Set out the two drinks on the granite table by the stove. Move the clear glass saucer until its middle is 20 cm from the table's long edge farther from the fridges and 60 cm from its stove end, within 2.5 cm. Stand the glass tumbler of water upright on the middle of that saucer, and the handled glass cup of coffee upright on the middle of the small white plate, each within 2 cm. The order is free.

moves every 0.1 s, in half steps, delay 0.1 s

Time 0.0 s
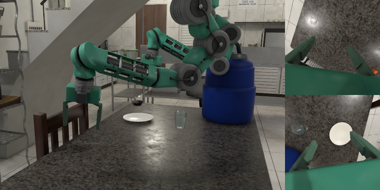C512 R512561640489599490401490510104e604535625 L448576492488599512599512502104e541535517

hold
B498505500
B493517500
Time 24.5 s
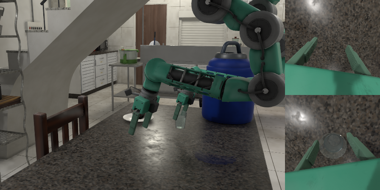C512 R552608623474595517558501582084e646548558 L498588515474595517554500584088e594533453

hold
R501500498500500500460
R500500500500500500460
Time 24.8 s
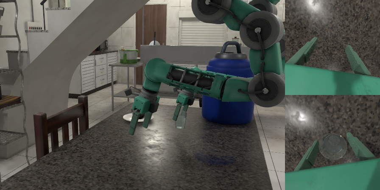C512 R552608623474595517558501582084e646548558 L498588515474595517554500584088e594533453

R500500500500500500460
hold
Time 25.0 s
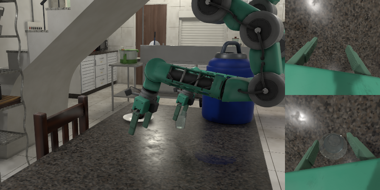C512 R552608623474595517558501582080e646548558 L498588515474595517554500584088e594533453

R500500500500500500460
R500500500500500500460
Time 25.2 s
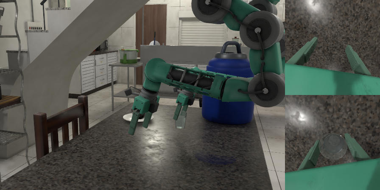C512 R552608623474595517558501582068e646548558 L498588515474595517554500584088e594533453

R500500500500500500490
R500500500500500500490
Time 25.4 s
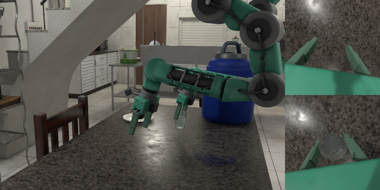C512 R552608623474595517558501582067e646548558 L498588515474595517554500584088e594533453

R500500500500500500490
hold
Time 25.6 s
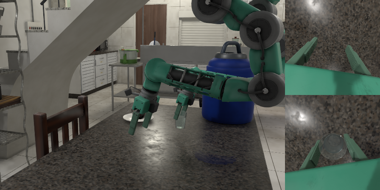C512 R552608623474595517558501582067e646548558 L498588515474595517554500584088e594533453

hold
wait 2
R501490498
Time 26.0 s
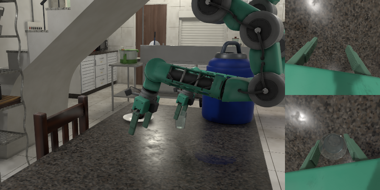C512 R552608623474595517558501582067e646548558 L498588515474595517554500584088e594533453

R501480496
R501460490
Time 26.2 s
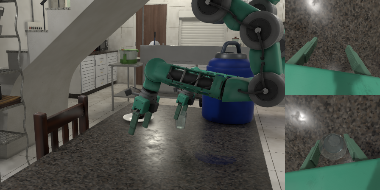C512 R552607623474595517558501582067e646548558 L498588515474595517554500584088e594533453

R500448481501498498500
R501446460500490500500
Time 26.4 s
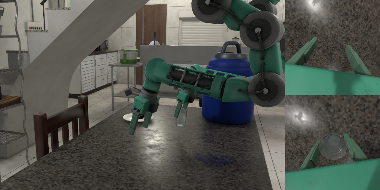C512 R552602621474595517557500582067e647547558 L498588515474595517554500584088e594533453

R501454439500482500500
R503472415500474500500
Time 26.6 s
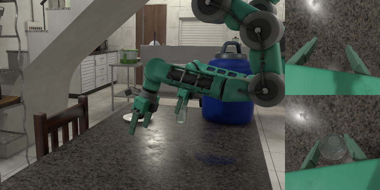C512 R552597616473595516553500585067e650546557 L498588515474595517554500584088e593533453

R503488398500470500500
R502498387498466499500
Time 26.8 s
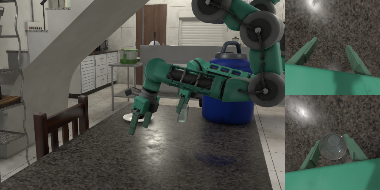C512 R553596606472595514544500590067e656544557 L498588515474595517554500584088e594533453

R504500383498464499500
R502498382500462500500
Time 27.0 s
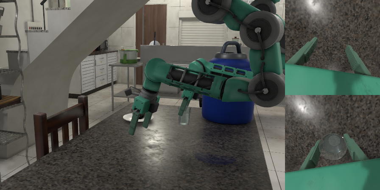C512 R553596597471595511536500593067e658543558 L498588515474595517554500584088e593533453

R502500382499462502500
R502500382497462501500
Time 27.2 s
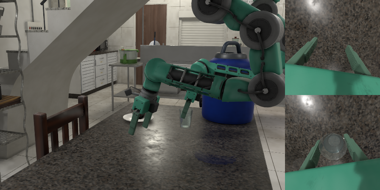C512 R553595583470595507520499598067e665541563 L498588515474595517554500584088e593533453

R504500383498464499500
R507498384498464499500
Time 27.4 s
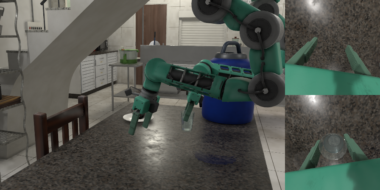C512 R553596574469595504511500599067e667541566 L498588515474595517554500584088e593533453

R514500382498462499500
R528500385498462499500
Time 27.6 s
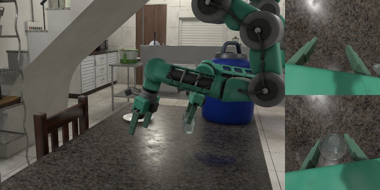C512 R554595563469595500498499600067e667540572 L498588515474595517554500584088e593533453

R541500391498462499500
R553500398498462499500
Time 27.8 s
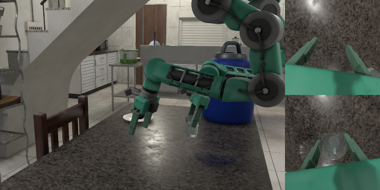C512 R557595551469595496485499599067e667540578 L498588515474595517554500584088e593533453

R562500403498464499500
R564502410498466499500
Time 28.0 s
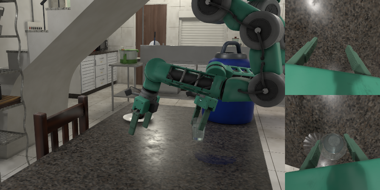C512 R564596539470595491470499595067e667538588 L498588515474595517554500584088e593533453

R559508419498468499500
R545516431498480499500
